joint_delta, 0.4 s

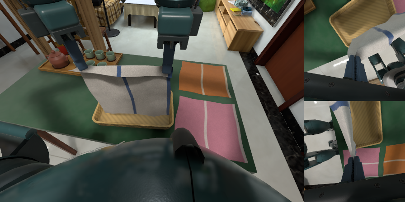R joints 113 10 -82 98 -65 98 -7, 346 32 279, 0 0 -100, 99 14 0, 3. L joints 123 62 -89 125 -59 105 30, 314 235 279, -1 -1 -100, -60 -80 2, 2. Torso joints 286. Base. Head 12 52. Camera 103 16 457, 60 13 -79, 21 -98 0

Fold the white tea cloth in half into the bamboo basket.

R499500499500499501499502 L499499499500499501500502 B500500500
